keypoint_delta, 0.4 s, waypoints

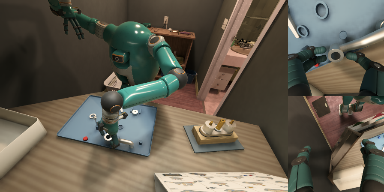R -427 235 870, 1 100 0, 83 -1 -55, 126, tips 0 -75 146, 12 74 147, -12 74 147. L -125 518 327, -17 98 4, 63 14 -76, 44, tips 0 32 129, 12 -30 131, -12 -29 130. Base. Camera 545, 4 63 78, 100 -7 0

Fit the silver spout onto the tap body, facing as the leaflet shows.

R500500500 L500500500492497509507501491t500493500i500505500m500505500
